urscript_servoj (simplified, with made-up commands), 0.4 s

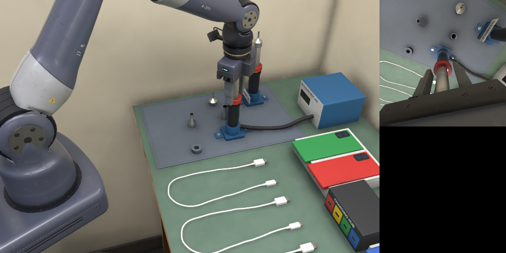R joints 9 44 76 0 60 64, 561 -80 134, 0 0 -100, 96 29 0, 46. Torso joints 539. Base. Camera -59 -662 760, 47 59 -66, 77 -64 -2
servoj([0.1581, 0.7711, 1.3284, -0.0029, 1.0439, 1.1236])
rq_move(148)
set_torso([0.539])
set_base([0.000, 0.000, 0.0000])

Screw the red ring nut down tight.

servoj([0.1573, 0.7703, 1.3305, -0.0054, 1.0427, 0.9142])
rq_move(191)
set_base([0.000, 0.000, -0.0002])
